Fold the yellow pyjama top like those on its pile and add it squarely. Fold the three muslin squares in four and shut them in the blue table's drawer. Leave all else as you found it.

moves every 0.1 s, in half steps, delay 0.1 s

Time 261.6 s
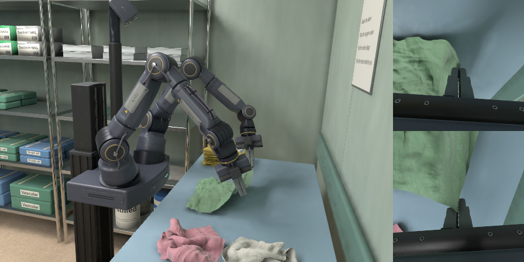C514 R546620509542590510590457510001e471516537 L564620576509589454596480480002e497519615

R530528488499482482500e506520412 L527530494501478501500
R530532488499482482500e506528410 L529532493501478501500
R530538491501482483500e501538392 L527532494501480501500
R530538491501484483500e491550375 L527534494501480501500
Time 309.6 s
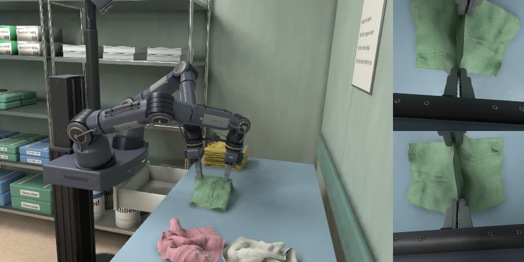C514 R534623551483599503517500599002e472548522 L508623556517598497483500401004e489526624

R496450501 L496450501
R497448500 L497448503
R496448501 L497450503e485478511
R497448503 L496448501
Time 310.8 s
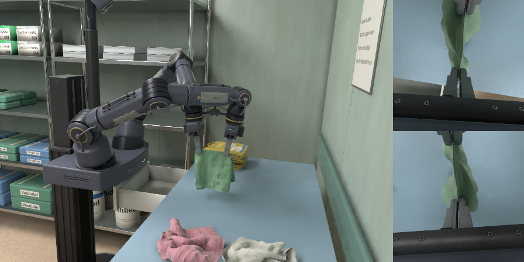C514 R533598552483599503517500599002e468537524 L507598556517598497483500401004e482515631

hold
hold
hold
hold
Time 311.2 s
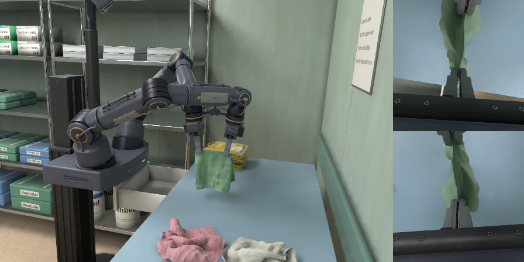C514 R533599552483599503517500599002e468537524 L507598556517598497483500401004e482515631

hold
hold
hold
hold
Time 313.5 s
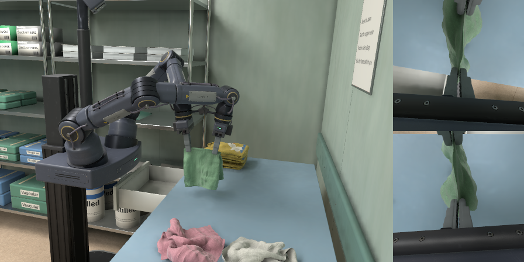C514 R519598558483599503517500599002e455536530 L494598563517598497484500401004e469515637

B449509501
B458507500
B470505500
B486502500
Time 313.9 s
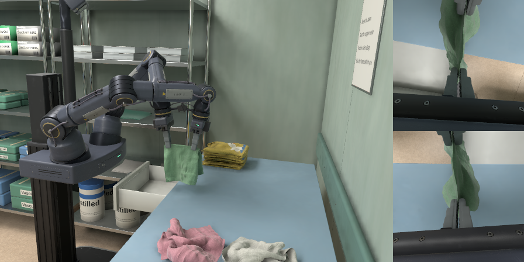C514 R499598568483599503517500599002e435537540 L474598572517598497484500401004e449516647

hold
hold
hold
hold
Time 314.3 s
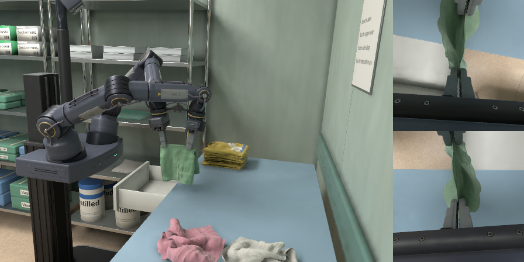C514 R497599569483598503517500599002e432538542 L472599573517599497484500401004e446516648

hold
hold
hold
R495498513500506497500 L495500518500506497500
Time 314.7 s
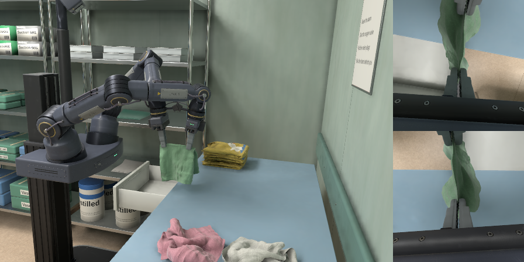C514 R496599569483599503517500599002e432537542 L471598573517598497484500401004e446515648

R489496526500514494500 L491500538500514494500
R486494540502520490500 L489502559500520492500
R484496548502526487500 L492506570502526490500
R481498550502530487500 L490508575503530489500
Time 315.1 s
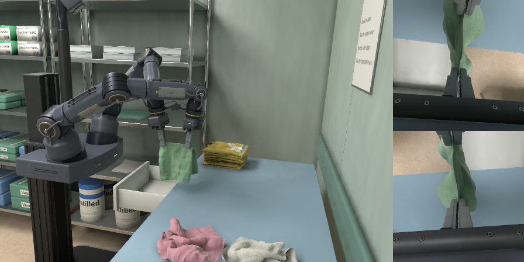C514 R494598575489599505528498596002e429532540 L470599583522598495472501404004e443511659

R478500550503530489500 L492510573503530489500
R478502547503528489500 L493510572502528487500
R480502546502530487500 L493512569502528487500
R479504542502530487500 L495512565503530489500
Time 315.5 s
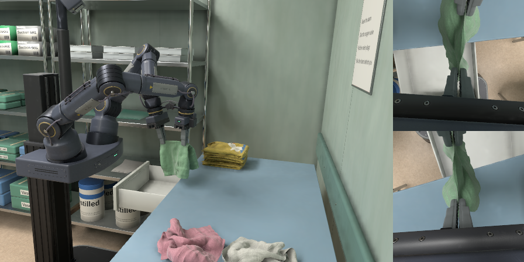C514 R490599586499600508548493587002e424526540 L468602598529595491452507412004e437506672

R479504539502530487500 L496512561503530489500
R479506536503528489500 L496512555502528487500
R476506533503528489500 L497514552502528487500
R476508530500530489500 L498514548503528489500
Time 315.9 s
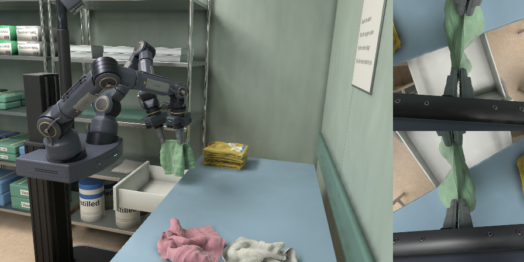C514 R485600594510599509565486574002e420520542 L467605611535593486435513426004e431503682

R476508527500530489500 L498514545503528489500
R476510525502530487500 L497516541502530487500
R475510520503528489500 L497516535502528487500
R474512516505528487500 L499514531503528489500
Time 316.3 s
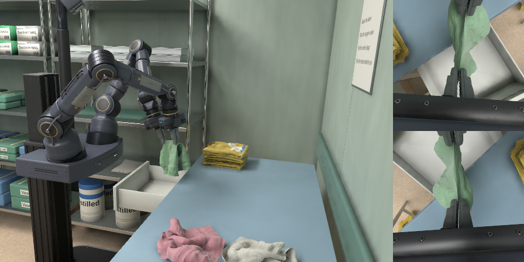C514 R481602599520598507577480560002e417516545 L467608620539590480423520440004e427502687

R473518515508530488500 L499516528506528489500
R473520515509530489500 L496518525509528489500
R473522515509528489500 L495520524510528488500
R471526513510528488500e491486522 L496522523510528488500
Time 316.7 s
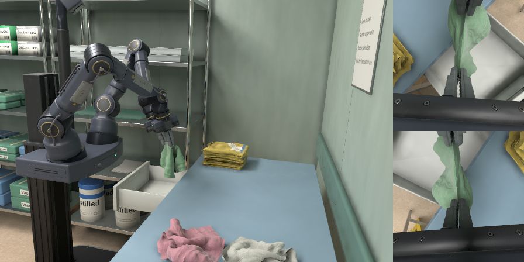C514 R476606603530595507586470541002e413511549 L467612626541588475414529458004e424502690

R473530512510528488500 L498524521510526488500
R474534510510528488500 L499526517510526488500
R475536512510528488500 L501528516510528488500
R477538510510528488500 L504530513510528488500
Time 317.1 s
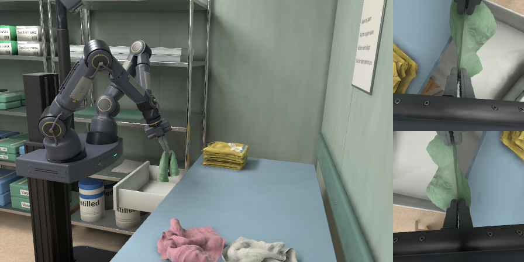C514 R470613606540592507589460520002e411507556 L467617631544586473410540480004e428504692

R478542509509530489500 L508532512510528488500
R487544507510528490500 L512534508510526490500
R498546504512526492500 L520536504512524492500
R511550498512524495500 L531540496510522493500
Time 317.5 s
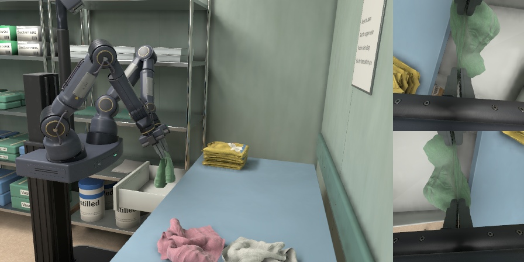C514 R467622608548588504588452498002e412507569 L469625633545584470412547502004e435510694

R523554490512522495500 L543544488512520495500
R526548490510516496500 L540538487510516496500
R522536491509512498500 L530528488506512497500
R510516493 L513514493
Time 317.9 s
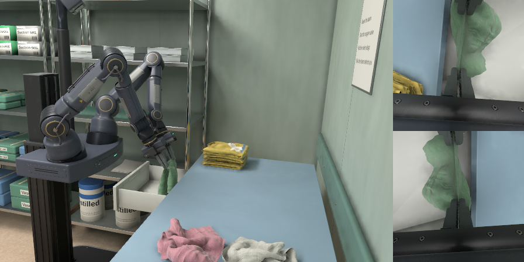C514 R472635607551586504584450480002e423516572 L478635631543585470416550520004e447519691

L503502497501500499500
hold
hold
hold
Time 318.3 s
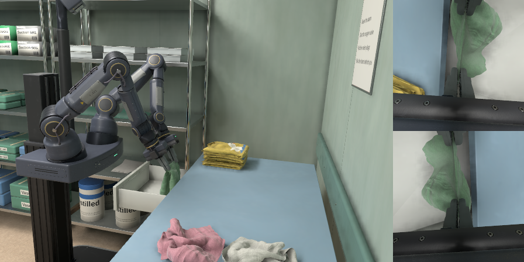C514 R473636606552585504584450478002e423517571 L479636631543585470416550521004e448520690

hold
R497498497500502500500
L497498497
hold
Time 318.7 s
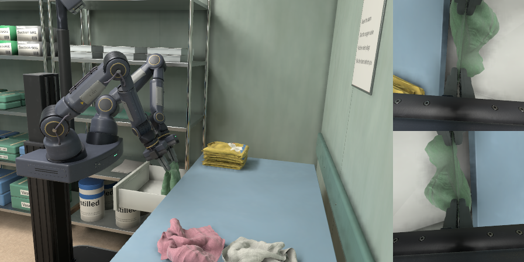C514 R473636606552586504584450478002e423517571 L479636631543585470416550521004e447520690

hold
R499498499
hold
hold
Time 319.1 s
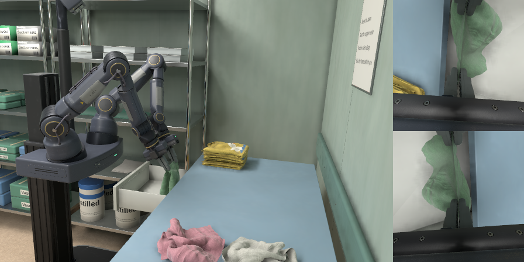C514 R473636606552586503584450478002e423517571 L479636631543585470416550521004e448520690

hold
R504502499 L506502500500502500500
R511506500 L513506502
R521512499 L521512499e513516502
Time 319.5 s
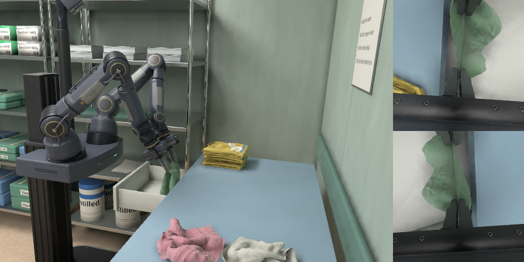C514 R473636606552586503584450478002e423517571 L480636631543585470416550522004e448520690

R526516498 L526518498e517520501
R528520495 L530520497e520522495
R528520495 L528520495e520522492
R523520492 L523518492500500500500e519520494
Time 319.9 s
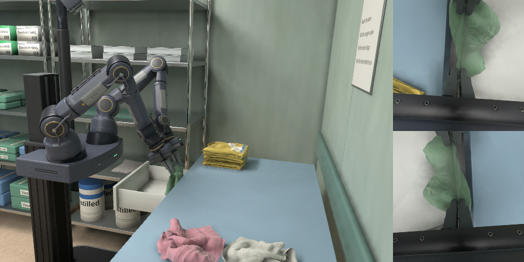C514 R479640606551586503584450478002e427521573 L486640631543585470416550522004e451524690

R513518493 L513518493
R493512501 L493514501
R473508506 L471508507
R461508508 L460506510
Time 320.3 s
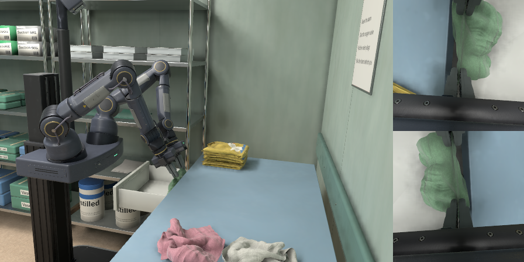C514 R482644605551586503584450478002e430525572 L488644630542585470416549522004e454528689

R460508510 L460508510
R464510509 L464510509
R464510509 L466510510e505520520
R466512507 L466510510501500501500e504520519
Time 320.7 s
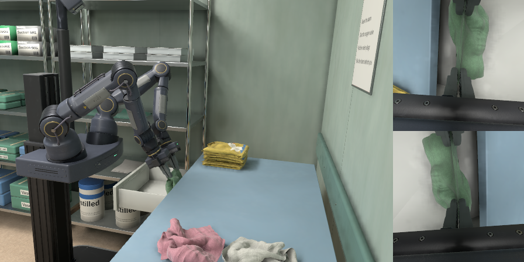C514 R474646607552586503584450478002e431526572 L480646632543585470416550522004e455531694

R464514509501500501500 L466514510e505520514
R469518507 L469516507501500501500e508520509
R470518506501500504500 L469518507501500504500
R469520507501500504500 L470520509501500504500
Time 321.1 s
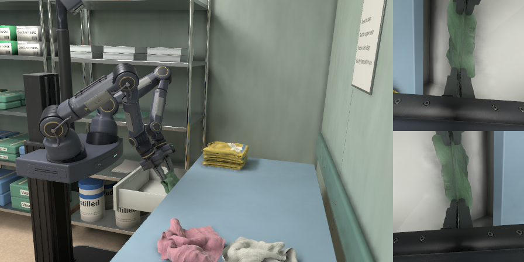C514 R467649609551586504584451478002e432529572 L474649634542586470415549522004e456535697

R469522507501500504500 L470522509501500504500
R471522507501500507500 L471522507503500506500
R473522506501500507500 L471522507504500507500
R473522506503500506500 L473522506503500506500
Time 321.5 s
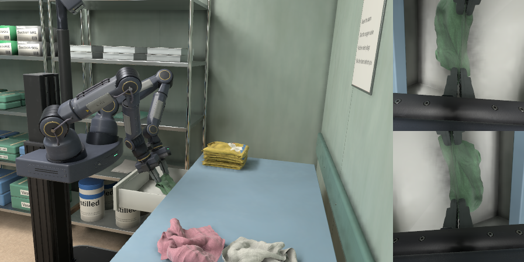C514 R461654611547588505586455477002e434532573 L467654636538588471413545522004e458540698

R472524505504500507500 L471524507501500507500e510526507
R473524506502500509500 L474524507502500509500e508522503
R476526506502500509500 L476526506504500510500e510518496
R477526505502500511500 L477526505504500510500e510516490
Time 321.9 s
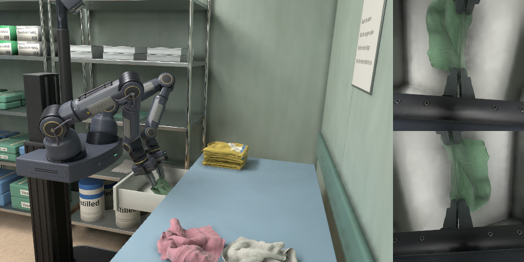C514 R455660612542590506589460477002e437537574 L462660637533590473411539523004e460545699

R477526505504500513500 L477526505504500510500e510516490
R481522504502500509500 L481520504504500510500e507512490
R487516501503500506500 L486516502e507508493
R492508500 L493508501501500504500e503504494
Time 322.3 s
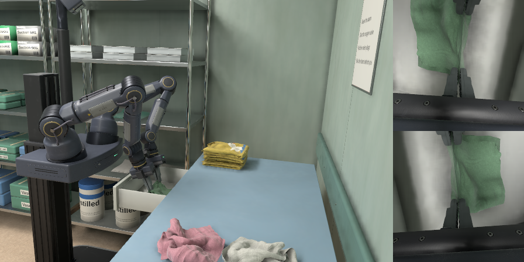C514 R451665614535593508592467476002e439541574 L458665639526593475408532524004e462549697

Le500500497
hold
L497498500
hold
R494502500500502503500 L494502500
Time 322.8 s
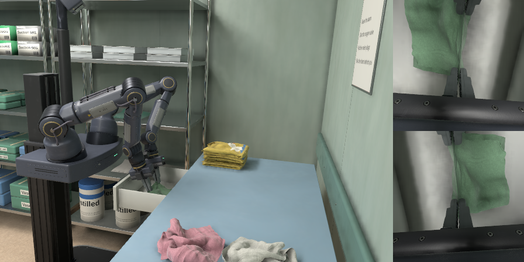C514 R450666614534594509592469476002e439542574 L457666639524594475408530524004e462549697

R490504501501502507500 L490504501503500503500
R487508504502500511500e498498510 L487508504502500509500
R486512502504500513500e500500508 L487512504502500511500
R486514502504500510500e501506507 L487514501504500510500
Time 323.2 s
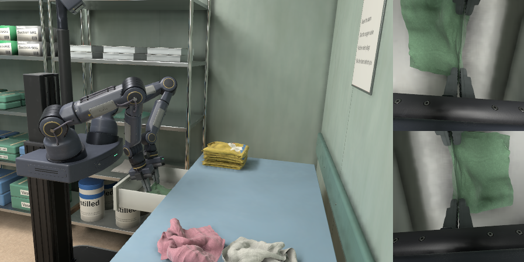C514 R449668614529595509593474475002e439542575 L455668639521595476407527524004e463549696

R487516501502500509500e504512502 L487514501502500509500
R490512501e504512502 L490512501503500506500
R493510501503500503500e503508503 L493510501501500504500
Re501504501
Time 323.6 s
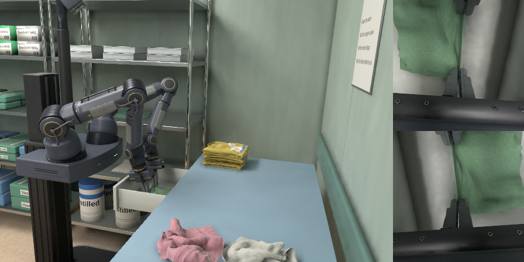C514 R447671615523597511595480475002e440543576 L453671640515596478405520525004e464550693

hold
hold
R499500499500500500520 L499500499500500500518
hold
hold
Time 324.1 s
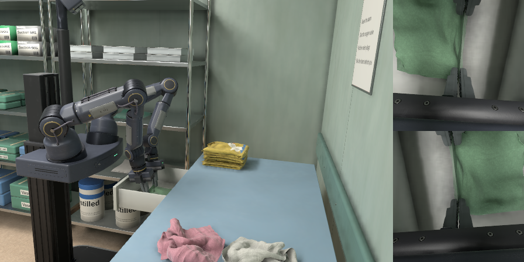C514 R446672615522597512595481475002e440544576 L453672640514597478405519525004e464551692

hold
hold
hold
hold
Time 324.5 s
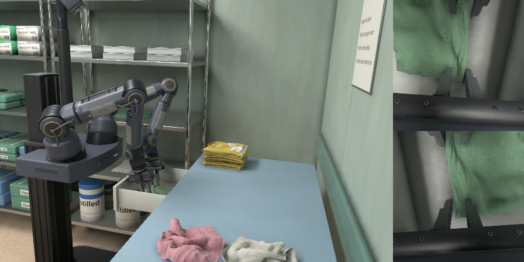C514 R446672615522597512595481475022e440544576 L453672640514597478405519525022e464551692

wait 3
R497492500499500499500 L497494500501500499500
R497484500497500497500 L497484500
R497474500497500494500 L497474500500500494500
R497464500499500493500 L497464500498500491500
R497456500498500491500 L499456499498500491500
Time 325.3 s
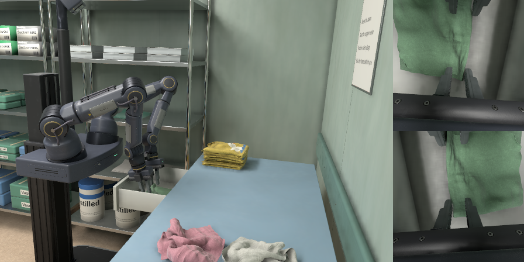C514 R446669615524596510594479475022e439541577 L453669640515596478405521525022e463548692

R499456499496500490500 L501454499496500490500
R503456497498500489500 L503456497498500489500
R504456499498500489500 L503458497498500489500e481472515
R504460499498500491500 L504460496498500491500e480474513
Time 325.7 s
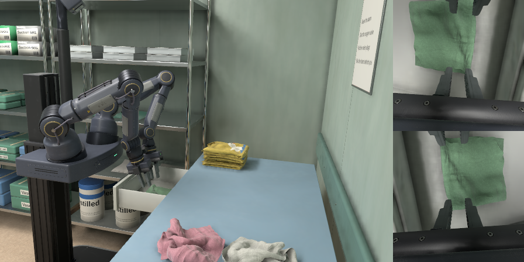C514 R446659615531595508593472475022e435534576 L453659640523594476407528524022e459540695

R503470497497500494500 L503470497499500493500e486478508
R503480497499500496500 L503480497e491486502
R500492497500500497500 L500492497499500499500e497494503
L499498499499500499500
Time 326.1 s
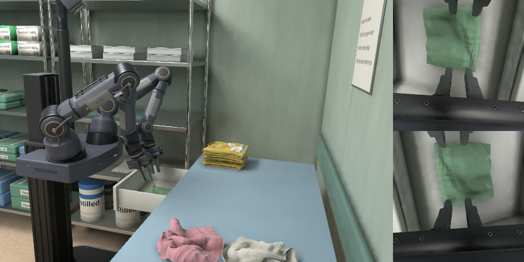C514 R448653615536593507591466476022e431528577 L454653639528593475409534524022e456536697

hold
hold
R500480492501506501500 L501480499497498497500
R501460483504512502503 L508460500495498494504
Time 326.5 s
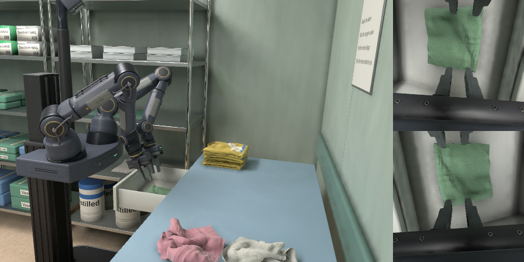C514 R448653615537593507591466476022e432528576 L455653639528593475409534524022e456536697

R501438472506520503500 L514440501492496491500
R503424462507526505505 L518428499489496488506
R503422456508526503500 L519426496486496485500
R502432452508526503500 L517436495486494488500e441460530
